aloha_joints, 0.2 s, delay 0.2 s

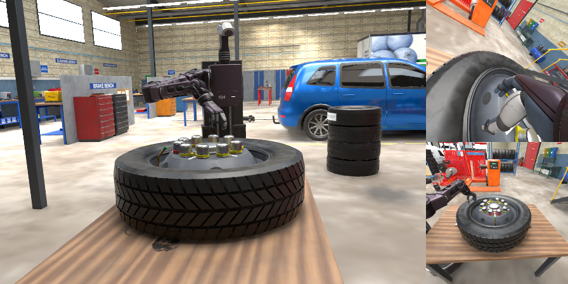R joints 71 51 -73 114 70 -61 22, 487 -96 271, -5 3 -100, 75 66 -1, 58, tips 13 4 105, 20 75 106, 5 75 105, -9 34 55, -18 33 49. Torso joints 696. Base. Camera 1972 -243 463, -98 8 -17, 9 100 -3
[1.247, 0.893, -1.283, 1.985, 1.225, -1.068, 0.385, 0.72, 0.013, 0.004, 0.105, 0.020, 0.075, 0.106, 0.005, 0.075, 0.105, -0.009, 0.034, 0.055, -0.018, 0.033, 0.049, 0.696, 0.000, 0.000, 0.000]

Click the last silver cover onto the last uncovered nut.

[1.231, 0.958, -1.314, 2.191, 1.341, -1.035, 0.291, 0.73, 0.013, 0.003, 0.105, 0.020, 0.075, 0.106, 0.005, 0.076, 0.105, -0.009, 0.034, 0.055, -0.017, 0.033, 0.050, 0.695, 0.000, 0.000, 0.000]
